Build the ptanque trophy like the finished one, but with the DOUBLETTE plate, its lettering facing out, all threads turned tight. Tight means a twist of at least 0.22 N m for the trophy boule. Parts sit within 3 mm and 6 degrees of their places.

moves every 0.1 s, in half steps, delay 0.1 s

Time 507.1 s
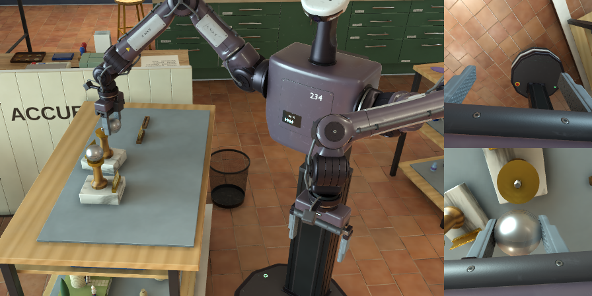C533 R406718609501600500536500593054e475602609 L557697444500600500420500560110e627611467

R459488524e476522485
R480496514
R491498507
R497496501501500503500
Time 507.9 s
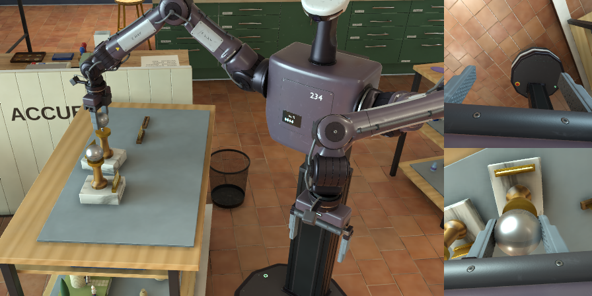C533 R396716613500600500530500595054e469607604 L557697444500600500420500559110e628611467

hold
hold
hold
R506494500
hold
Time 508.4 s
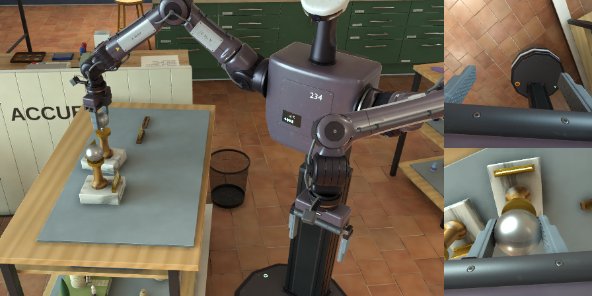C533 R396716614500600500530500595054e469607604 L557696444500600500420500560110e628611467

hold
hold
R504504501
R504510501
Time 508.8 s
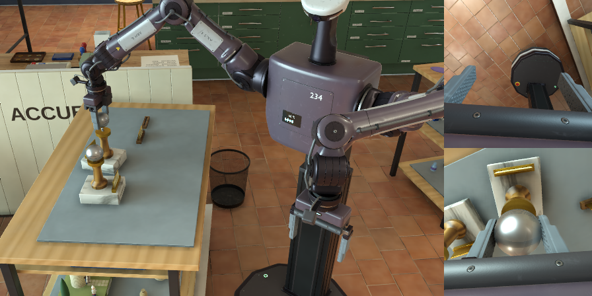C533 R397716614500600500530500595054e469607604 L557696444500600500420500560110e628611467

R504512501
R502512501
R502510501e489512490
R504506501e490510486
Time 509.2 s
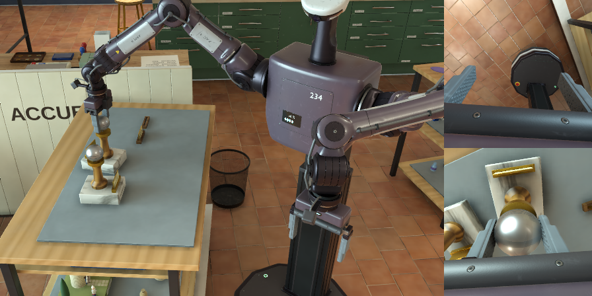C533 R397720614500600500530500595054e468608604 L557696444500600500420500560110e628611467

R504500501e495506492
hold
hold
R504500501500548500500
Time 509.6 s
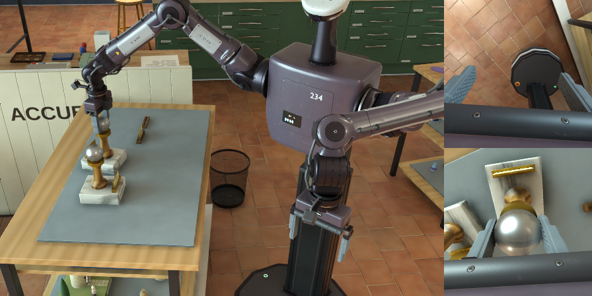C533 R397720614500600500530500595054e467609603 L557696444500600500420500560110e628611467

R504500501500596500500
R504500501500610500500
R504500501500612500500
R504502501500614500500
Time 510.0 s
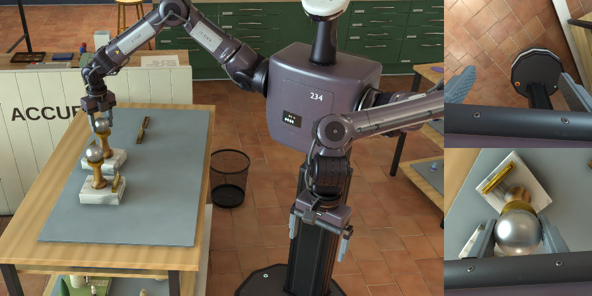C533 R397720614500600500583500556054e468610608 L557696444500600500420500560110e628611467

R504500501500612500500
R504500501500612500500
R504500501500614500500
R504500501500612500500
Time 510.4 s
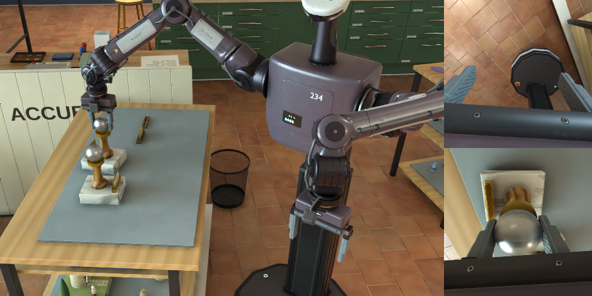C533 R397720614500600500596500473054e468612615 L557697444500600500420500560110e627611467

R504500501500612500500
R502500501500612500500
R502500501499612502500
R502500501499612502500
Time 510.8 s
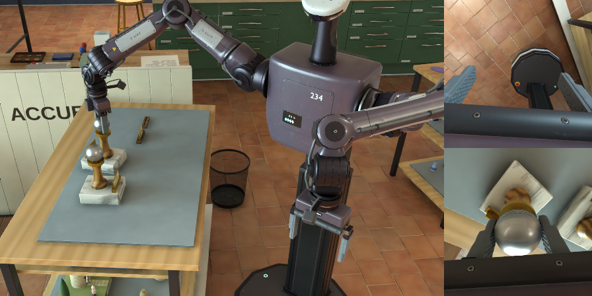C533 R397720614500600500543500410054e468617622 L557696444500600500420500560110e627611467

R502500501500612500500
R502500501500612500500
R502500501500612500500
R502500501500612500500
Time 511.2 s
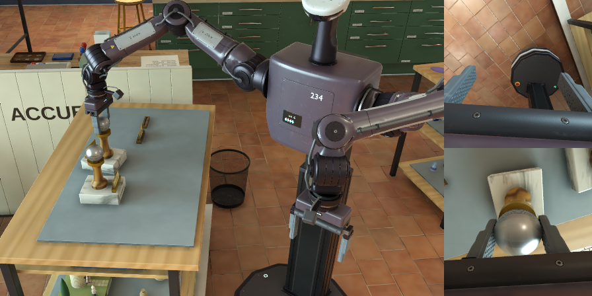C533 R397720614500600500459500409054e468623629 L557696444500600500420500560110e627611467

R502500501500612500500
R503500503500612500500e495524509
R503500503500612500500e496510501
R503500503500612500500e495504496
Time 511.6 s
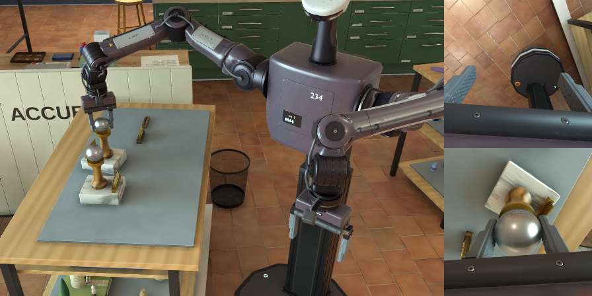C533 R397721614500600500404500471054e467630632 L557696444500600500420500560110e627611467

R503500503500612500500e495506496
R503500503500612500500e497504497
R504500501500612500500e496500494
R504500501500610500500e496500494
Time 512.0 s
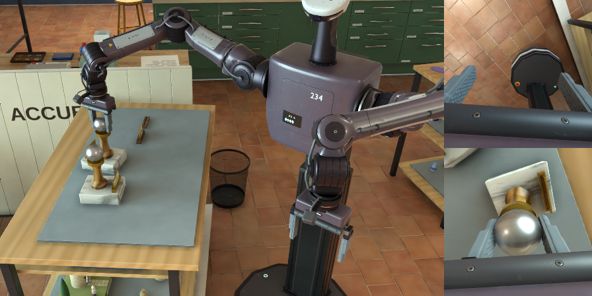C533 R397721614500600500416500554054e467630633 L557696444500600500420500559110e627611467

R504500501500612500500e496502494
R504500501500612500500e497504497
R504500501500610500500e497502497
R504500501500610500500e497504497
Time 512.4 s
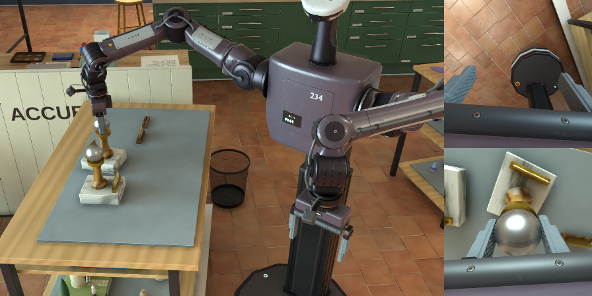C533 R397721614500600500486500599054e467630632 L557696444500600500420500560110e627611467

R504500501500604500500e498506499
R504500501500564500500
R504500501500522500500
hold
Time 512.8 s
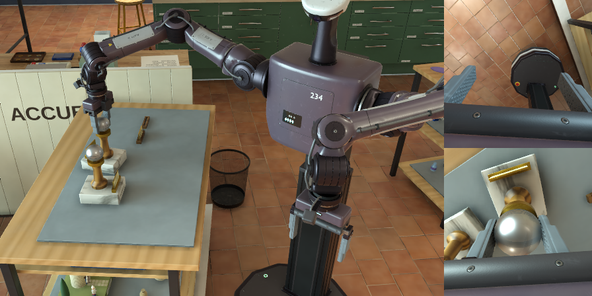C533 R397721614500600500545500590054e467631633 L557696444500600500420500560110e627611467

hold
R504502501500498500511
hold
hold
hold
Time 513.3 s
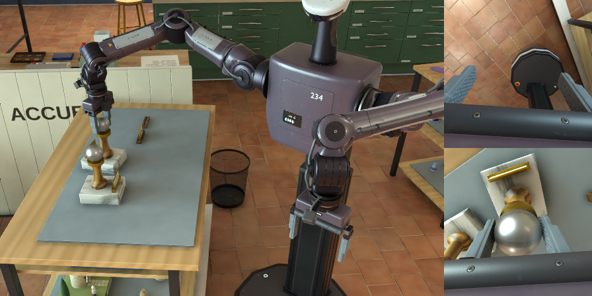C533 R397721614500600500545500589064e467631633 L557696444500600500420500559110e627611467

R504498501499492502500
R506496500499452502500
R506494500500410500500e499472480
R506494502500392500500
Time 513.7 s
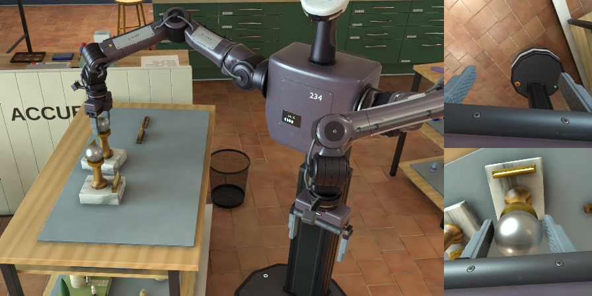C533 R397721614500600500521500598065e467630633 L557696445500600500420500560110e628611467

R504496499500388500500
R504498501500390500500e500470472
R504496501500390500500
R504496501500388500500
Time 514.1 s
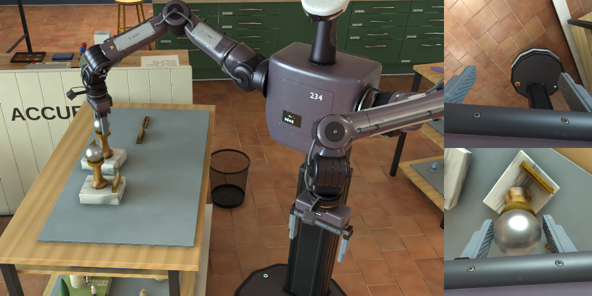C533 R397721614500600500440500580065e467623628 L557697444500600500420500559110e628611467

R504496501499388502500
R504496499499390502500e502472467
R504496499500390500500
R504498499500390500500
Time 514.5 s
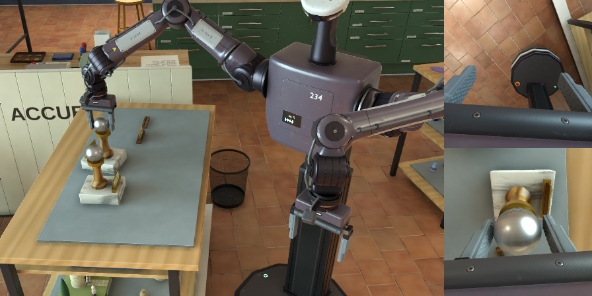C533 R397721614500600500400500506065e468616622 L557696445500600500420500560110e628611467

R502498501499390502500
R502498501499388502500
R504496501500390500500
R504498501500390500500e496488458
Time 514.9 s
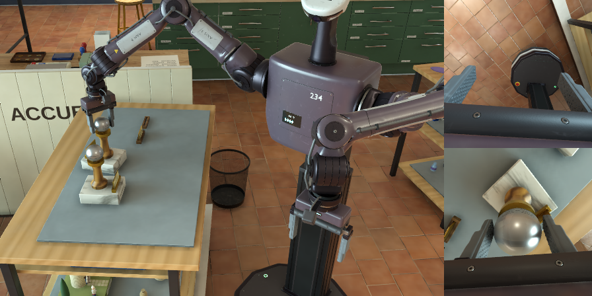C533 R397721614500600500430500429065e469612615 L557696444500600500420500560110e628611467

R504498501499388502500
R504498501499388502500
R502498501500390500500
R502498501500390500500
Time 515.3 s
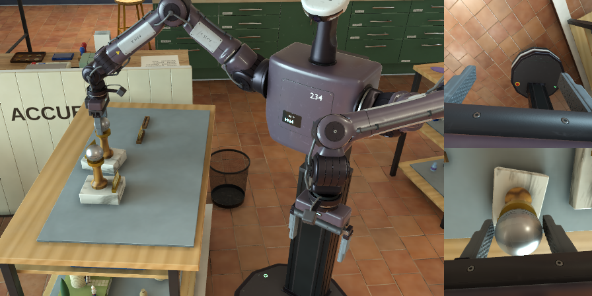C533 R397721614500600500508500400065e468609607 L557696444500600500420500560110e628611467

R502496501500390500500
R503496499500390500500
R504498499500390500500
R504498501498390499500e488516462
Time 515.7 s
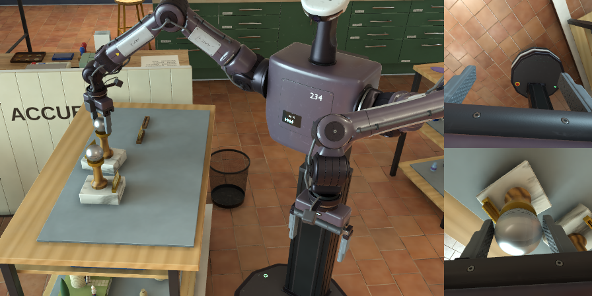C533 R397721614500600501581500441065e467610599 L557696444500600500420500560110e628611467

R502498501498390499500
R502498501499390502500
R504498501499388502500
R504498499500388500500
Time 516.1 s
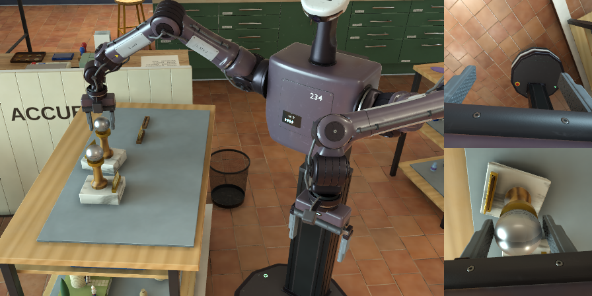C533 R397721614500600500597500523065e464613591 L557696444500600500420500560110e628611467

R504498499500390500500e492514486
R502496501500390500500e495508496
R504496501500398500460
R504498501500436500460
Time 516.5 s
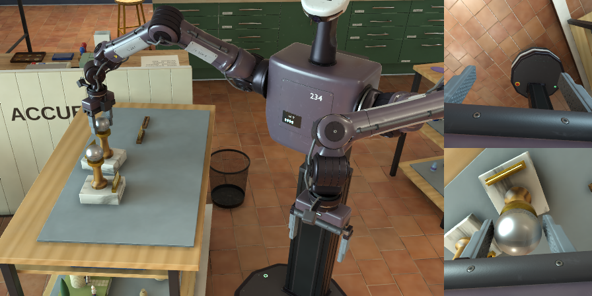C533 R397721614500600500547500588065e463615587 L557696444500600500420500560110e628611467

R502498501500478500460
hold
hold
R504498499500502500460
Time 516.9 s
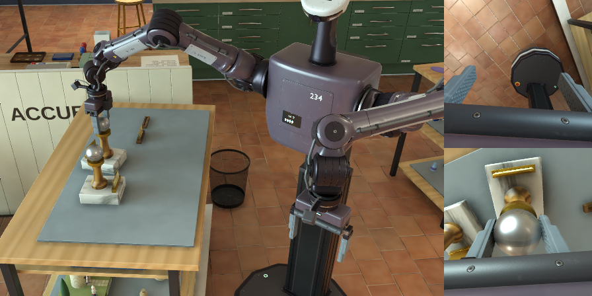C533 R397721614500600500530500595054e462617585 L557696444500600500420500559110e628611467

R504498501500510500490
R504498501500548500490
R504498501500590500490
R504498501500608500500
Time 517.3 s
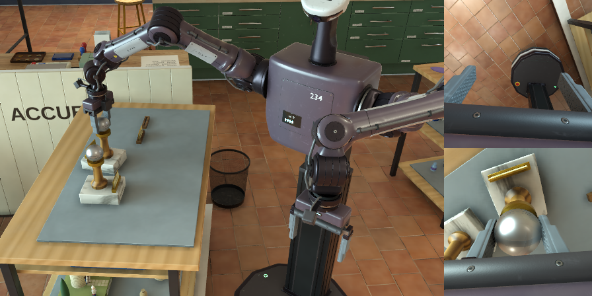C533 R397721614500600500553500585054e463616586 L557696444500600500420500560110e628611467

R504498501500610500500
R504498501500612500500
R504498501500612500500
R504498501498610499500
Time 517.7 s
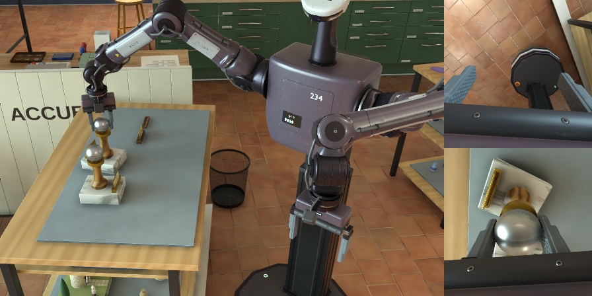C533 R397721614500600500599500515054e465611593 L557696444500600500420500559110e628611467

R504498501498610499500
R502498501500612500500
R502498501500612500500
R502498501500610500500
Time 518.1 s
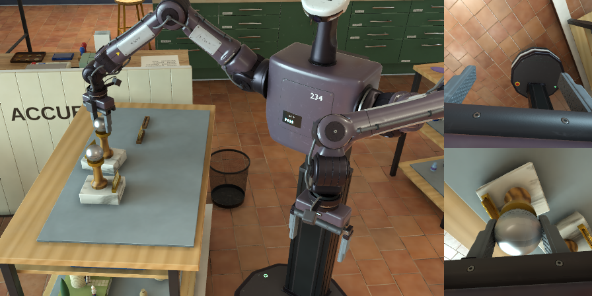C533 R397721614500600500576500435054e467609602 L557696444500600500420500560110e628611467

R502498501500610500500
R502498501500610500500
R502498501500612500500e499510527
R502498501500612500500
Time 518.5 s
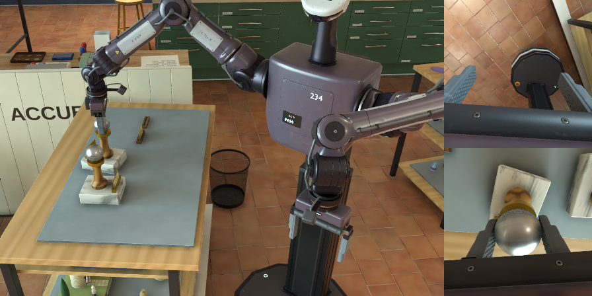C533 R397721614500600500501500400054e468610610 L557696444500600500420500560110e627611467

R501498503500612500500
R501498503500612500500
R501498503500610500500
R501498503500610500500
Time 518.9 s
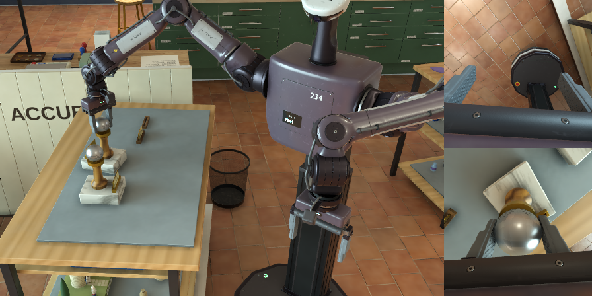C533 R397721614500600500425500434054e468613617 L557697444500600500420500559110e628611467

R501498503500612500500
R503498503500612500500e494526521
R503498503500610500500
R503498503500610500500
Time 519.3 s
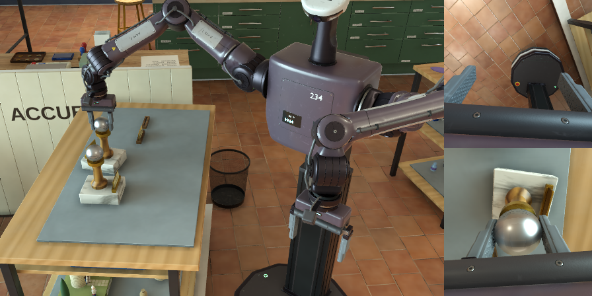C533 R397721614500600500401500514054e468618624 L557697444500600500420500559110e628611467

R503498503500612500500
R503498503500612500500
R503498503500610500500e493530514
R504498501500610500500
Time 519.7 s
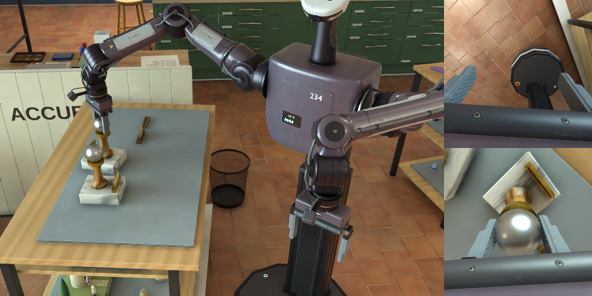C533 R397721614500600500446500584054e467626630 L557696444500600500420500559110e628611467

R504498501500612500500e495526509
R504498501500612500500e497516503
R504498501500604500500
R504498501500564500500
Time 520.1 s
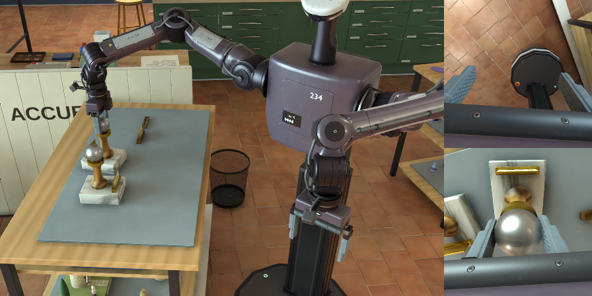C533 R397721614500600500528500596054e467631633 L557696444500600500420500560110e628611467

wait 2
R504498501500500500500
hold
R504498501500500500511
hold
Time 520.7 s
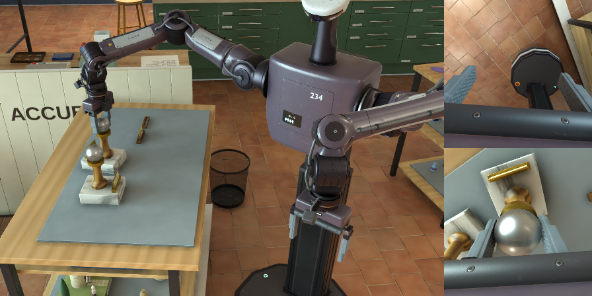C533 R397721614500600500545500589054e467633634 L557696444500600500420500560110e627611467

hold
hold
hold
hold
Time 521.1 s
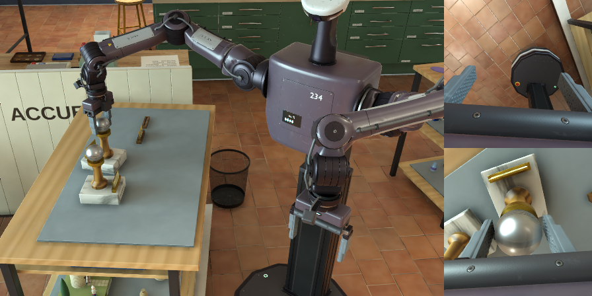C533 R396721614500600500545500589065e466633634 L557696444500600500420500560110e627611467

R506496500500492500500
R506498502500452500500
R506498502499410502500e501472485
R506498500500392500500
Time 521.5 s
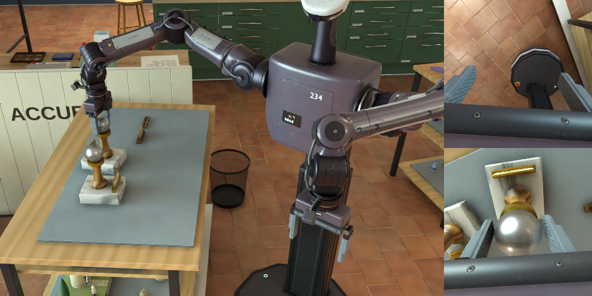C533 R396721614500600500521500598065e466632633 L557696444500600500420500560110e628611467

R504496499500388500500
R504498499500388500500
R504498501499390502500e501468473
R504498501499390502500
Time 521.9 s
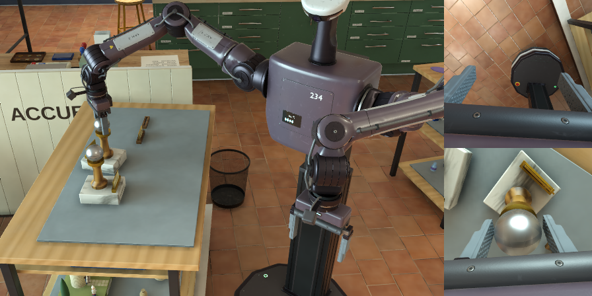C533 R397721614500600500440500580065e467625629 L557697444500600500420500559110e628611467

R506496502500388500500
R504496501500388500500
R502498501499390502500
R504498501499390502500
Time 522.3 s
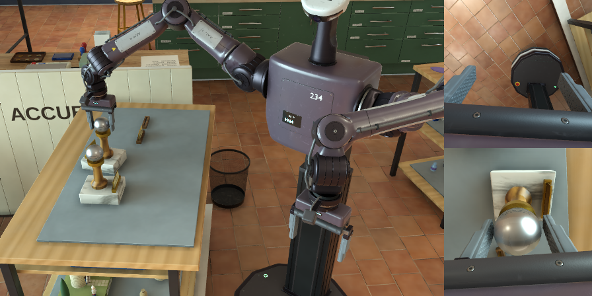C533 R397721614500600500400500506065e468618623 L557696444500600500420500560110e628611467

R504498501500388500500e499476461
R504496499500390500500
R504498499500390500500
R502498501499390502500
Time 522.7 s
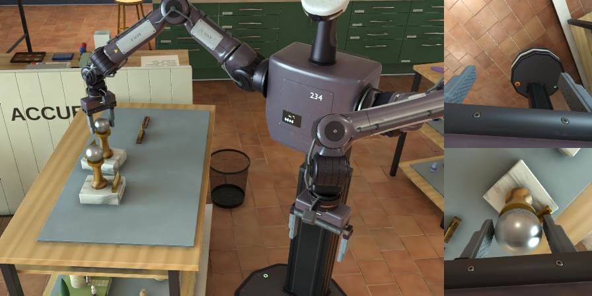C533 R397721614501600500430500429065e468612616 L557696444500600500420500560110e628611467

R502498501499390502500
R504498501499390502500
R504498501500388500500
R502496501500388500500
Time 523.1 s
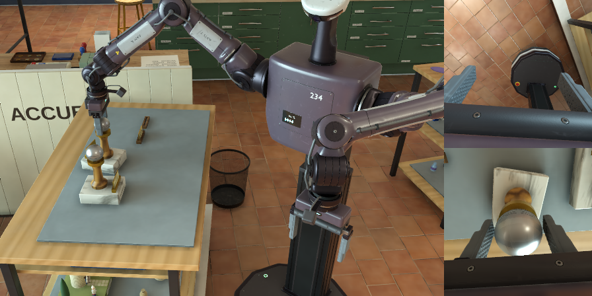C533 R397721614500600500508500400065e468610609 L557696444500600500420500560110e628611467

R502496501500390500500e492502457
R504498501500390500500
R504498499497390501500
R503496499497388501500
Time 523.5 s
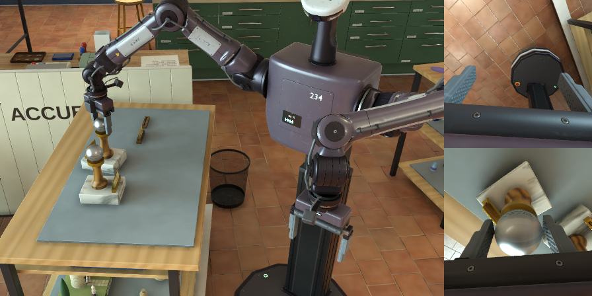C533 R397721614500600500581500441065e467610600 L557697444500600500420500560110e628611467

R502498501500388500500
R502498501500390500500
R504498501500390500500
R504498501500390500500
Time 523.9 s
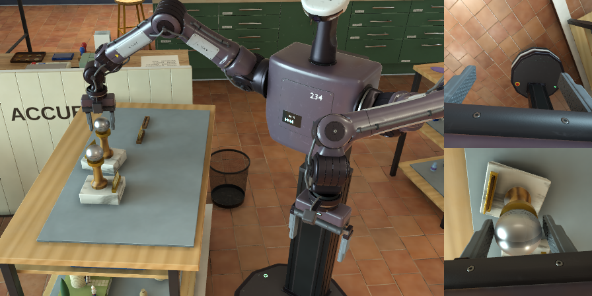C533 R397721614500600500597500523065e465612593 L557696444500600500420500560110e628611467

R502496501500390500500
R504498501500390500500e492514486
R504498499498396499460
R504498499498436499460
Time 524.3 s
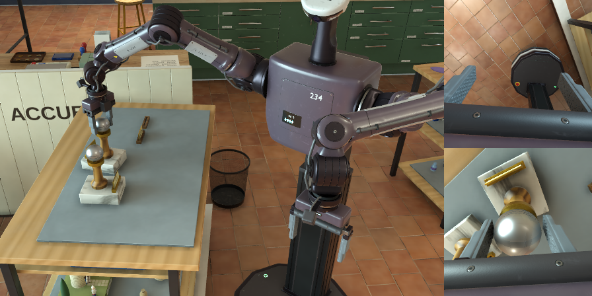C533 R397721614500600500547500588065e463615587 L557697444500600500420500560110e628611467

R502498501500480500460
hold
hold
R504498501499500502460
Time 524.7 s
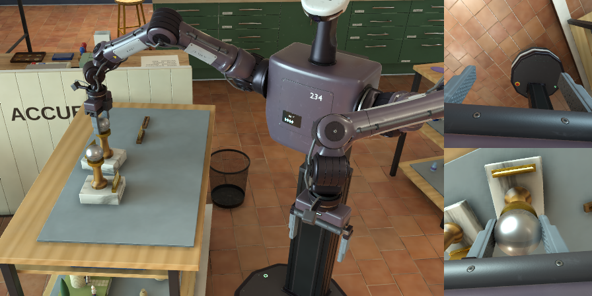C533 R397721614501600500530500595054e462617586 L557696444500600500420500560110e628611467

R504498501499508502490
R504498501500548500490
R504498501500590500490
R504498501500608500500
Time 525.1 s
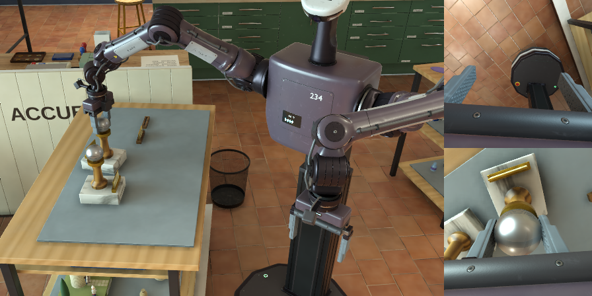C533 R397721614500600500553500585054e463616587 L557697444500600500420500560110e628611467

R504498501500612500500
R504498501500612500500
R504498501500612500500
R504498501500610500500
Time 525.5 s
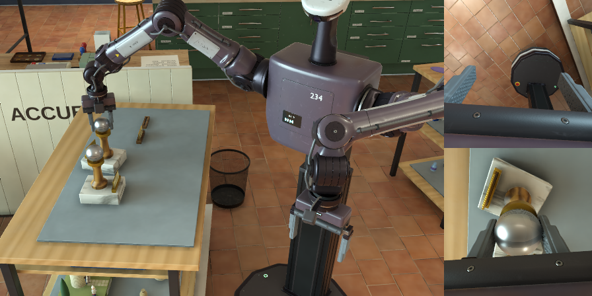C533 R397721614500600500599500515054e465611594 L557696444500600500420500560110e628611467

R504498501500610500500
R502498501500612500500
R502498501500610500500
R502498501498610499500
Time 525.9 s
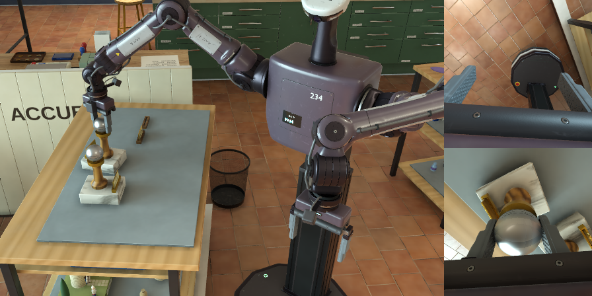C533 R397721614500600500576500435054e467609602 L557696444500600500420500560110e628611467

R502498501499610502500
R502498501499612502500
R502498501499612502500
R502498501500610500500
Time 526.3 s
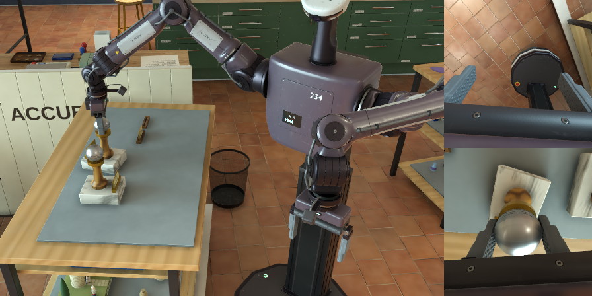C533 R397721614500600500500500400054e468610611 L557696444500600500420500560110e628611467

R501498503500610500500
R501498503499612502500
R501498503499612502500
R501498503500610500500
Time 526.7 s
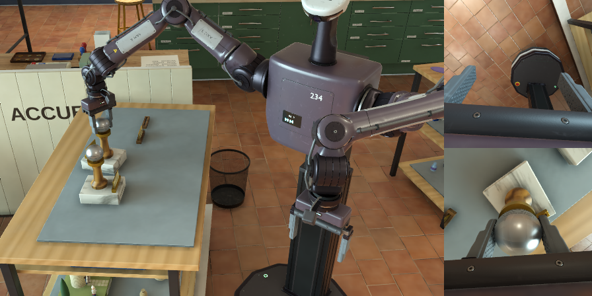C533 R397721614500600500425500434054e468614619 L557697444500600500420500559110e628611467

R501498503500610500500e494524521
R501498503500612500500
R503498503500612500500
R503498503500610500500
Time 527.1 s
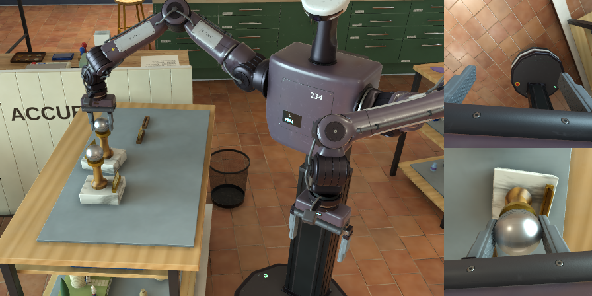C533 R397721614500600500401500514054e468620625 L557696444500600500420500560110e628611467

R503498503500610500500
R503498503500612500500
R503498503500612500500e495530513
R504498501500610500500
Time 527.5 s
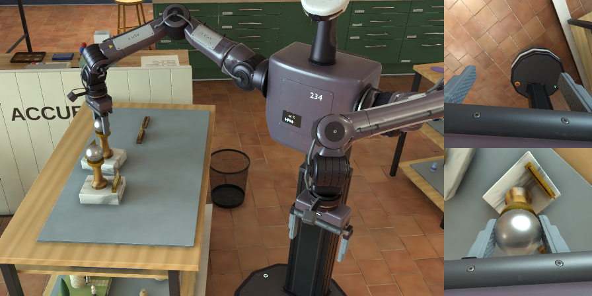C533 R397721614500600500446500584054e467627631 L557696444500600500420500560110e628611467

R504498501500610500500e498518506
R504498501500612500500e499502497
R504498501500604500500
R504498501500564500500e499508502
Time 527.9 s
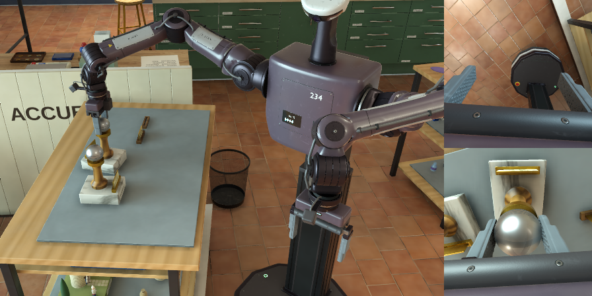C533 R397721614500600500528500596054e467631633 L557696444500600500420500560110e628611467

hold
hold
R504498501500500500500
hold
hold
